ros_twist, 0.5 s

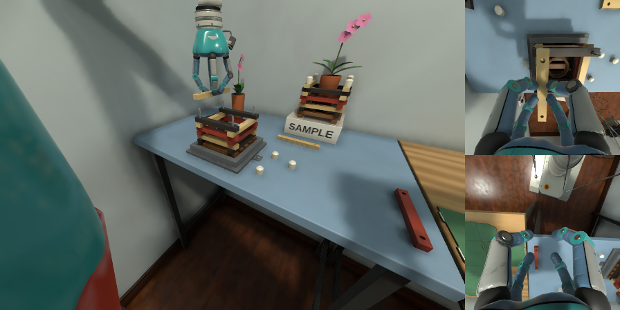R 301 -58 164, 1 0 -100, 50 86 1, 44, tips 0 -28 123, 28 0 123, 0 29 123, -28 0 123. L 418 413 165, 0 -1 -100, 83 -56 1, 20, tips 0 17 122, 17 0 122, 0 -17 122, -16 0 122. Base. Head 45 33. Camera 139 63 245, 59 59 -54, 71 -71 0

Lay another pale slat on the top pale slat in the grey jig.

right_twist: {linear: {x: 0.000, y: 0.000, z: 0.000}, angular: {x: 0.00, y: 0.00, z: 0.00}}
right_gripper: {position: 0.044}
right_thumb: {thumb_x: 0.000, thumb_y: 0.000, thumb_z: 0.000}
right_index: {index_x: 0.000, index_y: 0.000, index_z: 0.000}
right_middle: {middle_x: 0.000, middle_y: 0.000, middle_z: 0.000}
right_ring: {ring_x: 0.000, ring_y: 0.000, ring_z: 0.000}
left_twist: {linear: {x: -0.005, y: 0.012, z: -0.012}, angular: {x: 0.00, y: 0.00, z: 0.00}}
left_gripper: {position: 0.005}
left_thumb: {thumb_x: 0.000, thumb_y: 0.000, thumb_z: 0.000}
left_index: {index_x: 0.000, index_y: 0.000, index_z: 0.000}
left_middle: {middle_x: 0.000, middle_y: 0.000, middle_z: 0.000}
left_ring: {ring_x: 0.000, ring_y: 0.000, ring_z: 0.000}
cmd_vel: {linear: {x: 0.000, y: 0.000}, angular: {z: 0.000}}
head: {pan: 0.00, tilt: 0.00}
